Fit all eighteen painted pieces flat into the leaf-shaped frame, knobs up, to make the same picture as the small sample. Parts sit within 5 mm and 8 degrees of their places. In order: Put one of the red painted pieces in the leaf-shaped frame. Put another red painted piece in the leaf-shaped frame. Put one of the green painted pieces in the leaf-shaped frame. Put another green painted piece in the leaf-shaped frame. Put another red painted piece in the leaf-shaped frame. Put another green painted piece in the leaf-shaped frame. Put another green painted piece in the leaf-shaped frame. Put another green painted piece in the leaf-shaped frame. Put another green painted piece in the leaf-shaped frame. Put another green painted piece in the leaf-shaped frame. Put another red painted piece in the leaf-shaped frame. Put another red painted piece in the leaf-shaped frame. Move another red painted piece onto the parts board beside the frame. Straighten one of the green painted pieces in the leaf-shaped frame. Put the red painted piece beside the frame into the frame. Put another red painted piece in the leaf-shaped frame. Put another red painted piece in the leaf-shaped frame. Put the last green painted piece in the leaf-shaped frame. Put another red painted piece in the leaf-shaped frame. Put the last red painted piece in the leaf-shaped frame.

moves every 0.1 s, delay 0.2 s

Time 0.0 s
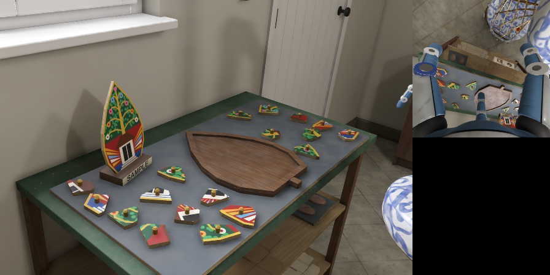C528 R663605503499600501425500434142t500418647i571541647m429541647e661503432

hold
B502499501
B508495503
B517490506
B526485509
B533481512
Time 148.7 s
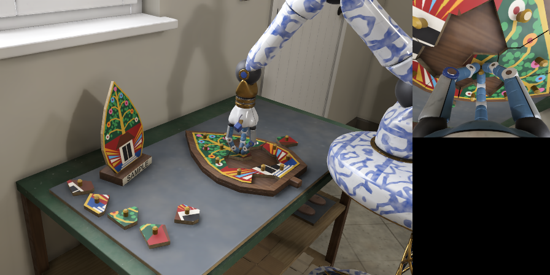C528 R538656527500600500430500571007t500489647i509505647m489506647e583530506

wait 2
R500501501
Rt499506496i493496495m509495495
R500500501t500502499i497499499m503498499
Rt500499500i500501500m499500500
R500500501t500499500i501501500m499501500
Rt500499500i501501500m498501500
Rt500498500i502501500m498501500
Rt500496500i503502500m496502500
Ri504502500m496502500
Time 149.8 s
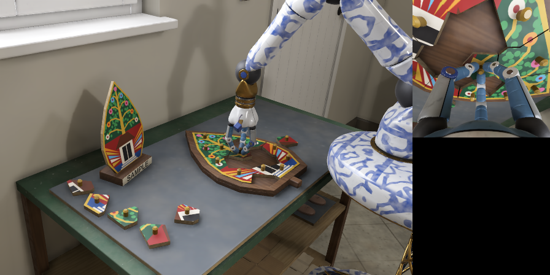C528 R538656527500600500430500572011t500486647i510506647m487507647e583530506

Ri503502500m497502500
Ri501501500m499501500
R500499500t500497500i503502500m498502500
R500494500t500494500i505503500m496503500
R500487500t500496500m497502500
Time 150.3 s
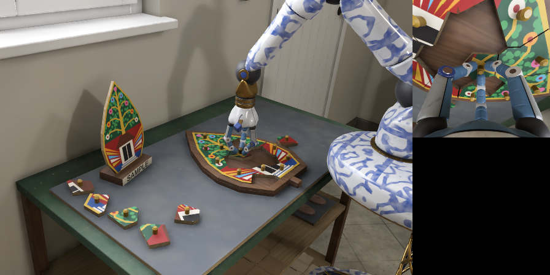C528 R538656527500600500430500572018t500483647i514508647m484509647e583530506

R501479500m499501500
R503475503
R512483510
R523492518t500502500i498499500m502499500
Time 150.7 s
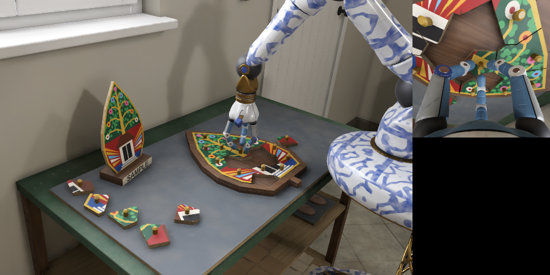C528 R538650527500600500430500572027t500478647i518511646m481511647e586527505

R536498528t500504498i496497498m504497498e516490511
R546499536t500502500i499499500m501499500
R551500539t500503499i497498499m503498499
R551500539t500500501i501501501m499501501
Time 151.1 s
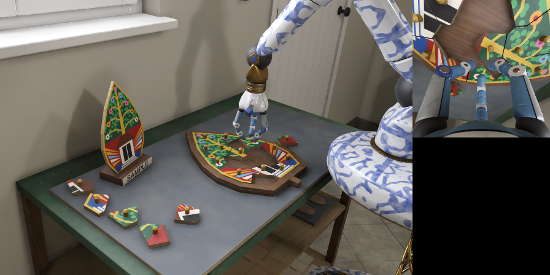C528 R547646534500600500430500571024t500480646i517510646m483510646e592522508

R550500538
R547501536i501501501m499501501
R536508528t500499500
R523514517
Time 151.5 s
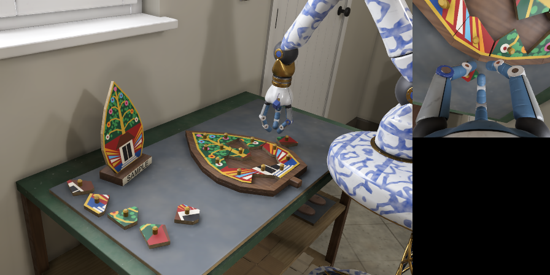C528 R570646551500600500430500571022t500481647i516510646m484510646e603518517

R510514508
R503510502
R500505500
hold
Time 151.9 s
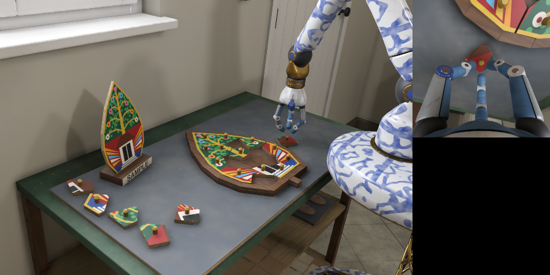C528 R581651559500600500430500572023t500480647i517510647m483510647e606520524

hold
R500502500
R500506500
R500512500
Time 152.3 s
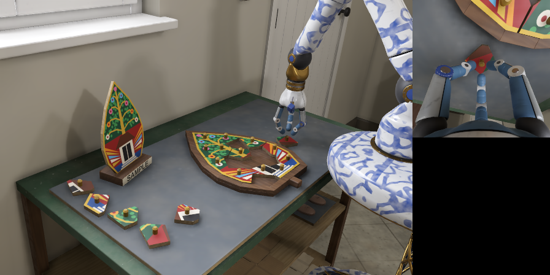C528 R581652559500600500430500572023t500480647i517510647m483510647e605521525

R500516500t500503500i497498500m503498500
R500513500t500505500i495497500m505497500
R500508500t500505500
Rt500505500i495497500m505497500
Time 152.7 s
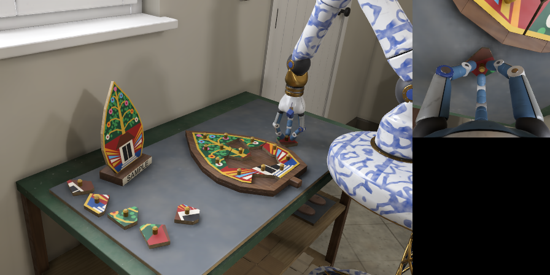C528 R581658559500600500430500571020t500482647i516509647m484509647e603524527

R500501500t500505500i495497500m505497500
Rt500505500i495497500m503498500
Rt500505500i499500499m500500499
Rt500503498i495497497m505497497
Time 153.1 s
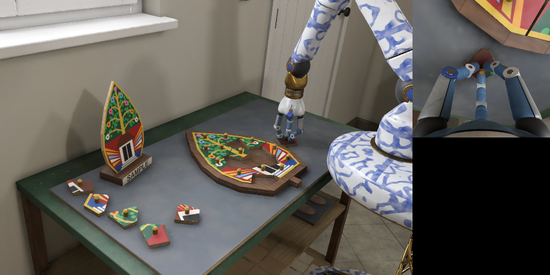C528 R581659559500600500430500572009t500488647i511506647m488506648e602525529

Rt500505497i491495495m510494495
R500497500t500508495i487492493m514492492
R500492500i488493493m513493493
R500483500
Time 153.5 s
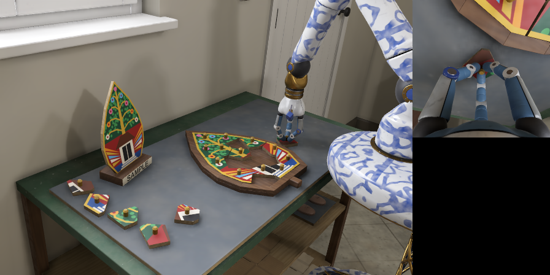C528 R581659559500600500430500572007t500489647i510506647m489506647e602525529

R500478500
R500481500
R500488500
hold
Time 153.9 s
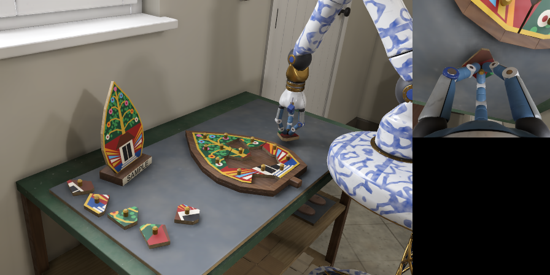C528 R581652559500600500430500572007t500489646i510505647m489506647e605521525

R500498500
hold
hold
R497498497
R493495492
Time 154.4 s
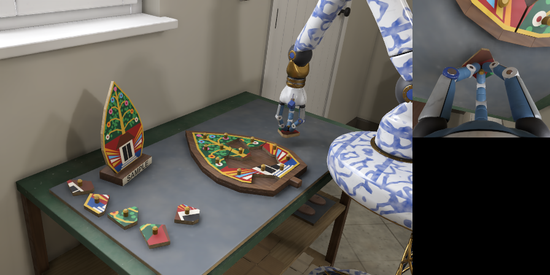C528 R581649559500600500430500572007t500489646i510505647m489506647e606519523

R483491482
R473488471500501500500
R464491463
R461496459
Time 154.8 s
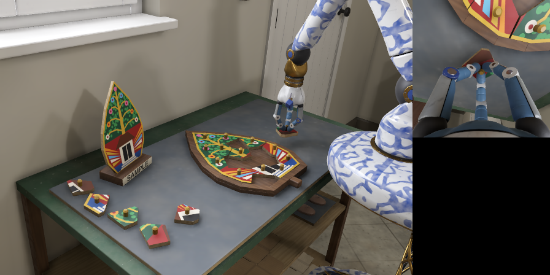C528 R577647555500600500430500572007t500489646i510505647m489506647e605518520

R461500459i488495494
R465503462500501500500
R475510473
R485515484
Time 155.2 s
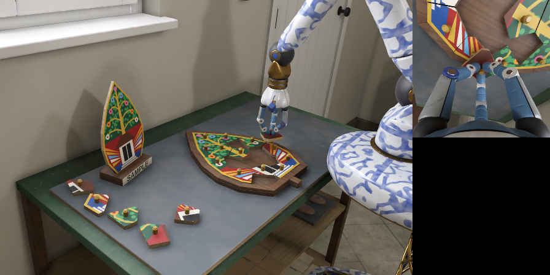C528 R561645539500600500431500572007t500489646i510505647m489506647e599518510

R494514493499500501500
R498509498
R500504501
hold
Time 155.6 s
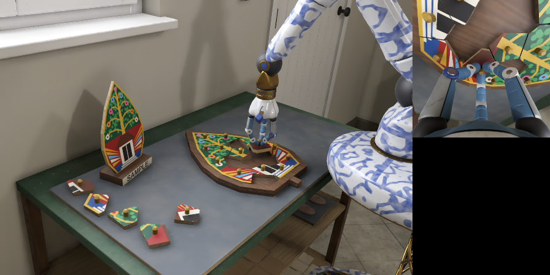C528 R553650530501600500432500573007t500489646i510506647m489506647e592522507

hold
Rm513495494
hold
R501501500
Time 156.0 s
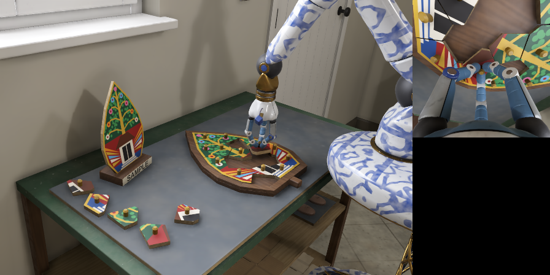C528 R553651531500600500431500573007t500489646i510506647m489506647e592522507

R501502500
R501504500
R500507500
R500509500
